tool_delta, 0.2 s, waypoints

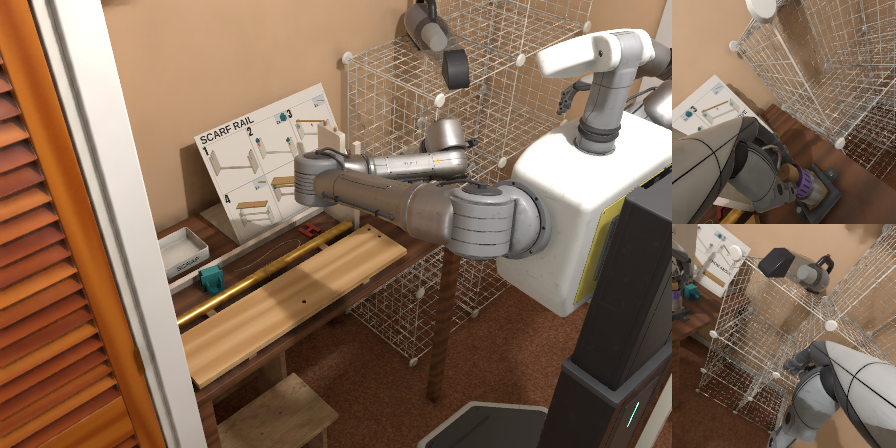R 636 867 1505, 0 100 0, -63 0 77, 104, tips 9 -10 133, 25 112 135, 7 113 135, -11 113 131. L 202 988 1379, -1 100 -1, 48 0 -88, 24, tips 15 -30 134, 25 -71 135, 6 -70 136, -11 -65 131. Base. Camera 1107, -1 63 78, 100 1 0

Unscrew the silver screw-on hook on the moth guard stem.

R501500500500500500500 L498500500501501554511t499506500i500493500m500492500r500491500 B500500500
